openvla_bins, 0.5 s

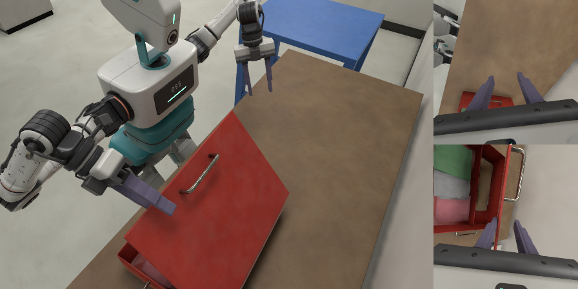R -112 131 609, 70 59 41, 60 -18 -78, 42. L 155 -195 1048, 22 81 55, 98 -17 -14, 59. Base. Camera 904, 1 -65 -76

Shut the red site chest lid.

95 138 168 138 125 117 82 128 128 128 128 128 128 117 128 128 128
